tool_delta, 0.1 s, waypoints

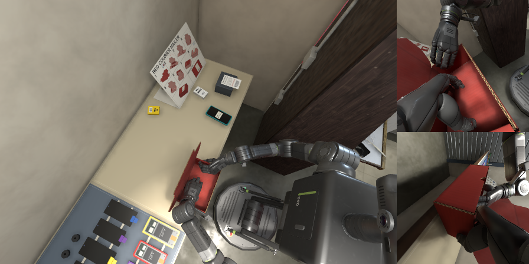R 52 962 225, -70 57 43, -47 7 -88, 8, tips 16 38 123, 22 62 125, 4 60 123, -12 58 121, -27 60 110. L 13 997 78, 4 100 0, -33 1 -94, 80, tips 16 0 124, 22 -90 126, 4 -98 124, -13 -93 122, -28 -94 107. Base. Camera 1873, 2 92 39, 100 -2 0

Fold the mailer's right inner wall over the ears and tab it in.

R495501497500500501492t500530485i497478491m501492498r500494498l500498500 L503503516498501500496t499497500i499498500m500502501r500500500l500500500 B500500500
